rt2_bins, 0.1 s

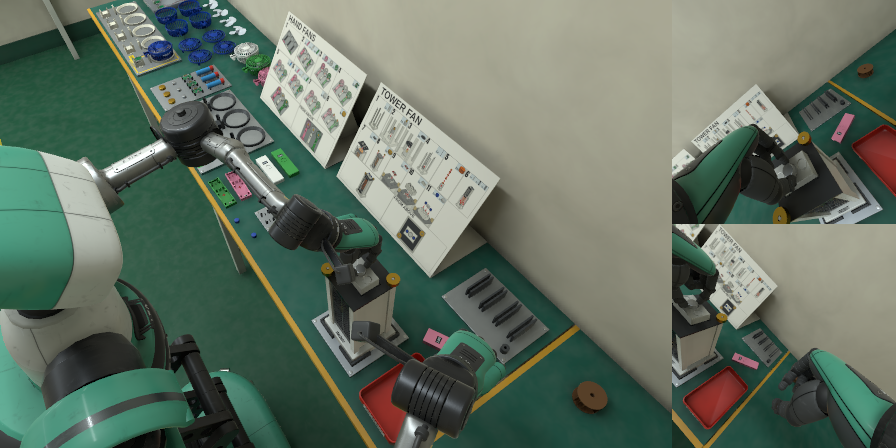R 453 -356 332, 0 0 -100, 97 25 0, 5, tips 15 33 125, 15 61 126, 7 43 74, -10 40 66, -21 39 60. L 479 -103 271, 1 0 -100, -100 0 -1, 7, tips 15 -31 124, 15 -62 125, 7 -44 68, -9 -40 61, -21 -39 55. Base. Camera 214 -474 985, 31 53 -79, 84 -55 -4

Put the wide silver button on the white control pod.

0 128 128 128 128 128 128 243 128 128 128 128 128 128 128 128 128 128 128 128 128 128 128 128 128 129 128 128 128 231 128 129 128 128 127 128 128 128 128 128 128 128 128 128 128 128 128 128
